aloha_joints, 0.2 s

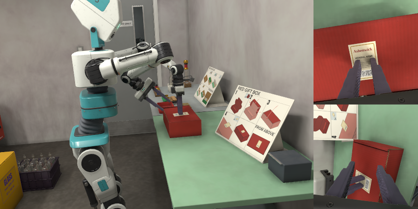R joints 104 8 -113 137 51 -101 48, 397 -61 187, 74 -9 -67, -66 9 -75, 51. L joints 103 7 -121 77 -70 65 54, 512 31 105, 3 0 -100, -13 -99 0, 22. Torso joints 393. Base. Camera 54 -1516 565, 19 95 -24, 97 -21 -6
[1.803, 0.130, -2.109, 1.338, -1.226, 1.133, 0.943, 0.17, 1.814, 0.146, -1.974, 2.383, 0.890, -1.766, 0.841, 0.39, 0.393, 0.000, 0.000, 0.000]

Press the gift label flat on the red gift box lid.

[1.794, 0.131, -2.115, 1.339, -1.235, 1.120, 0.946, 0.17, 1.855, 0.180, -1.994, 2.439, 0.911, -1.755, 0.868, 0.39, 0.393, 0.000, 0.000, 0.000]
